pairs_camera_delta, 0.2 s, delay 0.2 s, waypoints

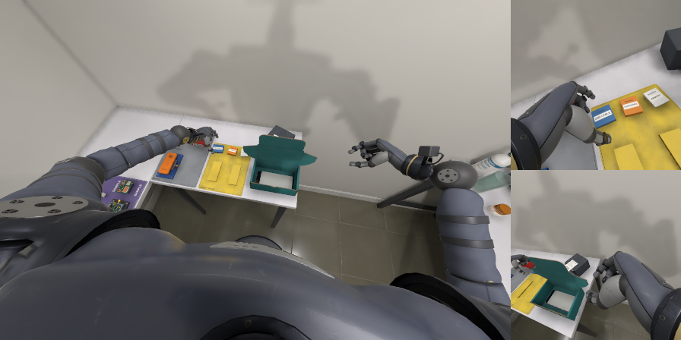R 323 -42 562, -70 21 69, 18 -87 45, 18, tips 15 24 124, 16 70 125, 6 44 75, -10 40 66, -22 39 60. L -205 -133 854, 29 48 83, -12 88 -46, 56, tips 15 2 124, 15 -95 125, 6 -44 74, -10 -40 66, -22 -39 59. Base. Head 12 62. Camera 767, 0 -46 -89

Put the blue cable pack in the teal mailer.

R: position x=+0 y=+0 z=+0 rotation rx=+0.0 ry=+0.2 rz=+0.4 grip=-1 thumb thumb_x=+0 thumb_y=+0 thumb_z=+0 index index_x=+0 index_y=+0 index_z=+0 middle middle_x=+0 middle_y=+0 middle_z=-1 ring ring_x=+0 ring_y=+0 ring_z=+0 little little_x=+1 little_y=+0 little_z=+0 | L: position x=+0 y=-2 z=+2 rotation rx=+0.1 ry=-0.2 rz=-0.1 grip=-1 thumb thumb_x=+0 thumb_y=+0 thumb_z=+0 index index_x=+0 index_y=+0 index_z=+0 middle middle_x=+0 middle_y=+0 middle_z=+0 ring ring_x=+0 ring_y=+0 ring_z=+0 little little_x=+0 little_y=+0 little_z=+0 | base forward=+0 left=+0 turn_left=+0.0
